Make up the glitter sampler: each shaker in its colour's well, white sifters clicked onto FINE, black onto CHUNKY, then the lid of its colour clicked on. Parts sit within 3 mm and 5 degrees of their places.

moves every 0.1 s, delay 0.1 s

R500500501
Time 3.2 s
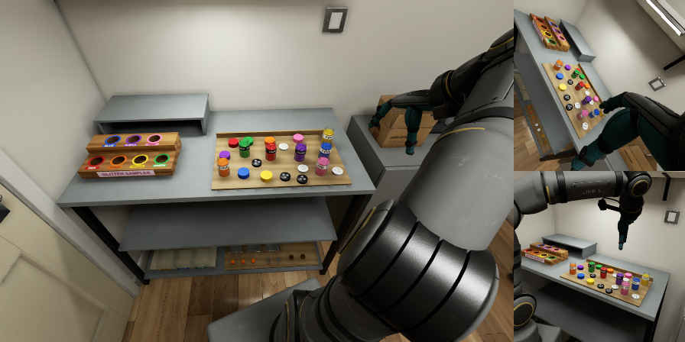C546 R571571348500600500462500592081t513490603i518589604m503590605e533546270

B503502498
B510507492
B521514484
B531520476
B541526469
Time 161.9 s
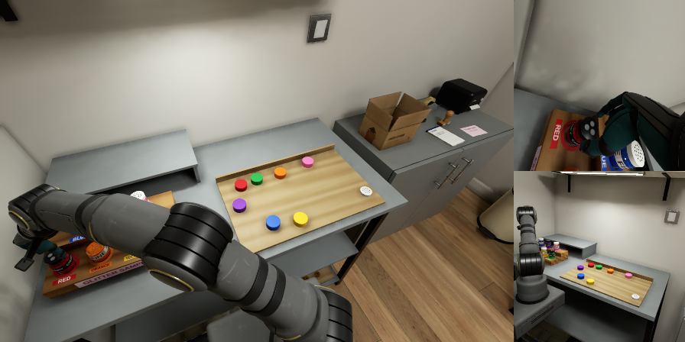C545 R383632313500600500402500518031t513510604i513569605m506537562e483568285

R516507498
R509513499m500500501
R504518500
R502520500
R502523501
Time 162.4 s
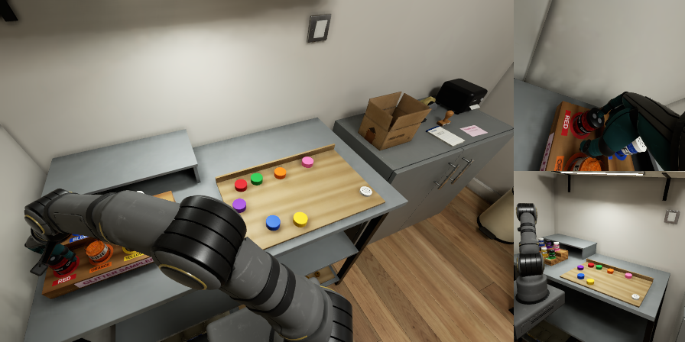C545 R388634312499600500402499518031t513509604i513569605m505536563e486566285

R502522501
hold
hold
hold
R502506501
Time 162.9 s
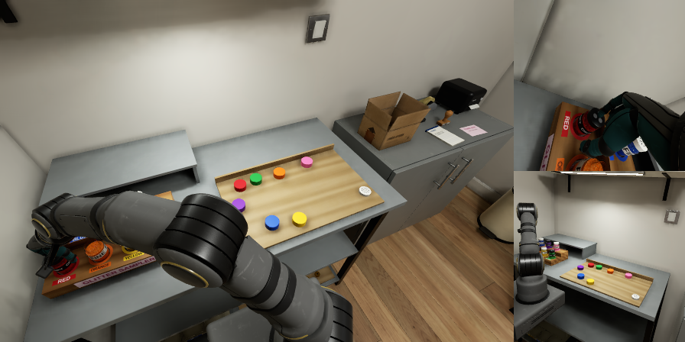C545 R387633311495600501402495518031t513509604i512569604m505537563e485563286

R504493502t500499500i501501502
R514485505
R529481510499502496500
R550480517500504498500t500499500
R568486523500507499500i499500500
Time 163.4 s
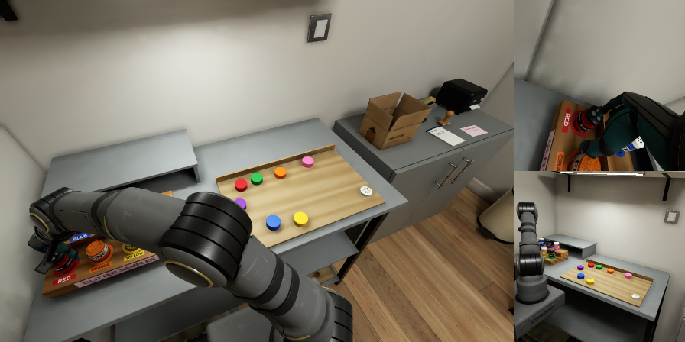C545 R392631313499600500402499519032t513509604i513571606m505537563e491561285

R580492528500509499500i499500499
R587497529500510499500
R590500530499510499500
R591502530499510499500
R591504530499510499500
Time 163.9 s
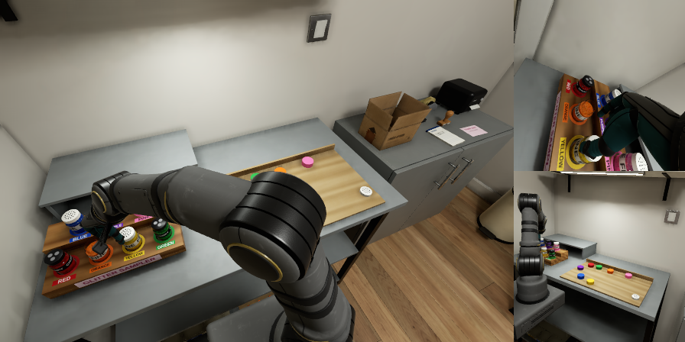C545 R421629323499600500405499530033t513508604i512570605m505537563e512552281

R590505530500510499500
R590505530500510499500
R590505531500510499500
R590506531500510500500
R590506531500510500500e536502483
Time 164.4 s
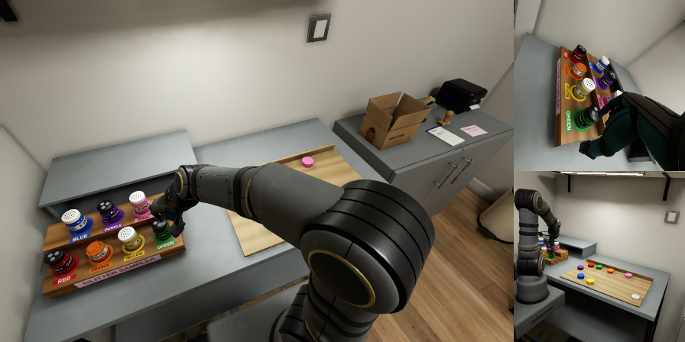C545 R454630334500600500409500542033t513508604i512570605m505537563e529550274

R590507530500510500500
R590507530500510499500
R590508530500510499500
R590508530500511499500
R590508530500511499500
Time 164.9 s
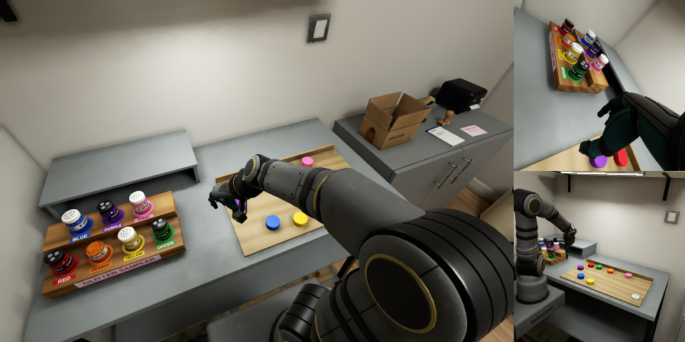C545 R487633345499600500415499553033t513508604i512570605m505537563e539551269

R590508531500511499500
R591508531500510499500
R591509531500510499500
R591509531500510499500
R590509531500511499500
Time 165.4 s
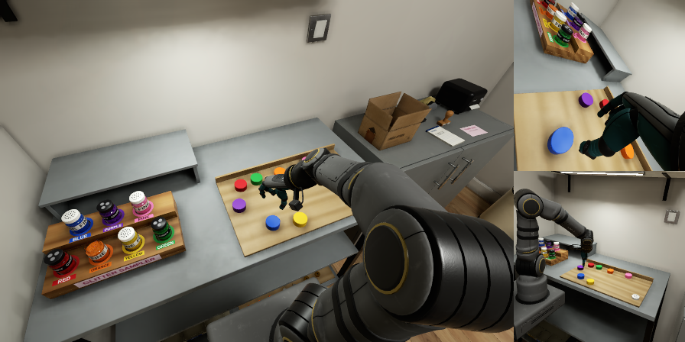C545 R519636355499600499423499564033t513508604i512570605m505537563e534550276

R590508532501511499500
R590508532501511498500
R590509532501510499500
R590511530501510499500
R589513530500510500500
